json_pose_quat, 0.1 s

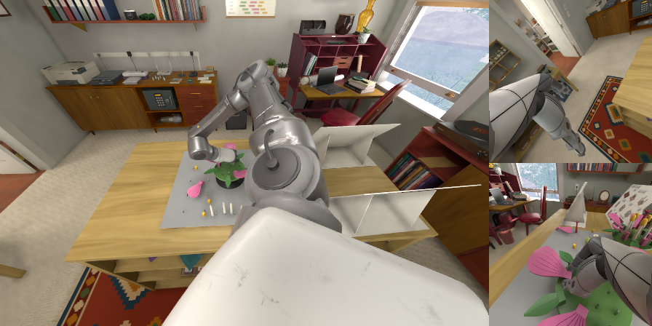R 424 -602 105, 22 -47 -85, -91 -42 1, 5, tips 16 34 134, 17 63 136, 7 49 68, -11 47 60. L 587 193 482, 0 0 -100, -100 0 0, 104, tips 9 10 133, 25 -112 135, 6 -113 135, -11 -113 131. Base. Head -65 45. Camera 89 -72 697, 30 -64 -71, -90 -43 0
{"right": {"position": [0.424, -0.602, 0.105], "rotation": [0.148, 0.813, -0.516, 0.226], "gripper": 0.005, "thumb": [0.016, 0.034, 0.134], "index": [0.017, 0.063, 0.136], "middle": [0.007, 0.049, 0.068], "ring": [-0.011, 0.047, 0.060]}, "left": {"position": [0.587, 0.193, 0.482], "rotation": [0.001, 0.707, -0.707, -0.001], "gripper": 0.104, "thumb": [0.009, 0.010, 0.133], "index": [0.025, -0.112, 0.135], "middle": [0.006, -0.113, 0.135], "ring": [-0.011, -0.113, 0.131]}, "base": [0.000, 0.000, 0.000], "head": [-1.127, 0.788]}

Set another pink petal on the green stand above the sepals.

{"right": {"position": [0.424, -0.603, 0.102], "rotation": [0.147, 0.814, -0.515, 0.223], "gripper": 0.006, "index": [0.017, 0.063, 0.135], "middle": [0.007, 0.048, 0.068], "ring": [-0.011, 0.046, 0.060]}, "left": {"position": [0.588, 0.191, 0.483], "rotation": [0.000, 0.707, -0.707, -0.001]}, "head": [-1.125, 0.788]}
